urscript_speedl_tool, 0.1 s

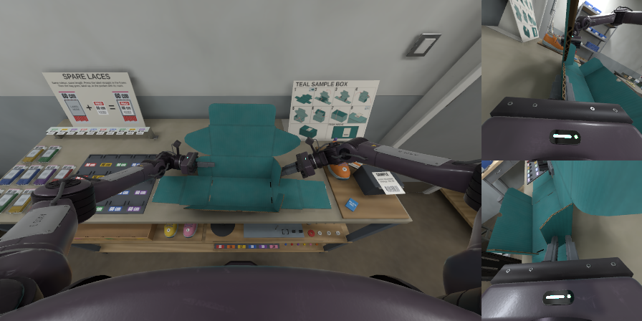R 175 568 379, -85 53 -3, 18 33 93, 14. L -126 570 422, 100 4 -3, -2 -34 -94, 3. Base. Head 0 52. Camera 1494, 0 79 61, 100 0 0

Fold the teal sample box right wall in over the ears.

speedl(in_tool([0.052, -0.040, 0.092, -0.26, 0.00, 0.15]), a=5) # right
rq_move(221) # right
speedl(in_tool([0.000, 0.000, 0.000, 0.00, 0.00, 0.00]), a=5) # left
rq_move(255) # left
set_base([0.000, 0.000, 0.00])
set_head([0.00, 0.00])
